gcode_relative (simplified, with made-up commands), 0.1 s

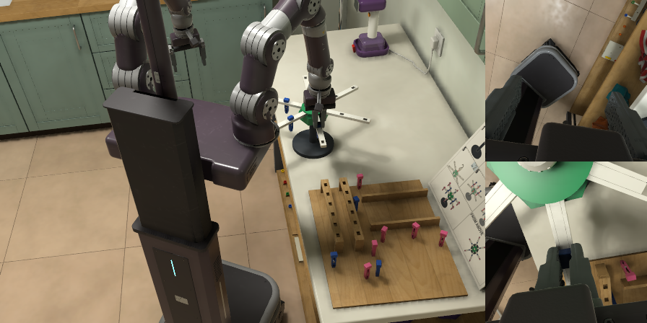R 349 -280 184, 1 1 -100, 45 -89 0, 13. L 413 220 273, 0 0 -100, 64 -77 0, 94. Base. Camera -1031 -707 1363, 65 34 -68, 40 -91 -7

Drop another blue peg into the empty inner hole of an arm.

T1 G91 G1 X0.5 Y-0.5 Z0.2 A0.0 B0.0 C0.0 S25.7
